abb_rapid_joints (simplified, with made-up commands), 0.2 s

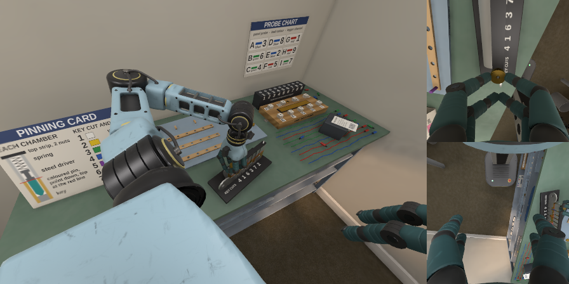R joints 128 29 -81 115 132 -98 2, 283 -43 406, 0 0 -100, 0 100 0, 112, tips 19 -66 131, 19 66 131, -19 66 131, -19 -66 131. L joints 20 92 -30 136 -92 84 -36, 310 314 140, -9 -2 -100, 16 -99 0, 18, tips 18 17 130, 19 -17 131, -19 -5 126, -19 8 127. Torso joints 768. Base. Head 59 47. Camera 94 70 618, 35 58 -73, 86 -51 0
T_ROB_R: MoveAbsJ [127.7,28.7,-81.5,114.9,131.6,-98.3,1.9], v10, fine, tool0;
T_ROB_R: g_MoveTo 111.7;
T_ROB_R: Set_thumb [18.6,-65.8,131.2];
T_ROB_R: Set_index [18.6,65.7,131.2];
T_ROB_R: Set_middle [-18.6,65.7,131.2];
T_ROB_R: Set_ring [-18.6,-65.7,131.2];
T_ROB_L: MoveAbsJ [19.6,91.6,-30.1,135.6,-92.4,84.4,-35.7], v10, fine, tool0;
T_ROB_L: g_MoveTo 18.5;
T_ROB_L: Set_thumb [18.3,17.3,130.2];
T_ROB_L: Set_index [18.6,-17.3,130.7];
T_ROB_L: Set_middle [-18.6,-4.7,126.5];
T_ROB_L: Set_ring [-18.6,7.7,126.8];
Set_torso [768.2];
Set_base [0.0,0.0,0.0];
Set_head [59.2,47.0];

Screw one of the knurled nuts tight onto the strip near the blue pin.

T_ROB_R: MoveAbsJ [127.7,28.7,-81.4,115.0,131.7,-98.2,2.0], v10, fine, tool0;
T_ROB_L: MoveAbsJ [19.2,92.4,-30.0,136.4,-95.3,85.3,-74.8], v50, fine, tool0;
T_ROB_L: g_MoveTo 3.6;
T_ROB_L: Set_thumb [18.1,6.0,126.1];
T_ROB_L: Set_index [18.6,1.3,122.9];
T_ROB_L: Set_middle [-18.6,0.7,123.6];
T_ROB_L: Set_ring [-18.6,2.1,124.0];
Set_base [0.1,-0.1,0.0];
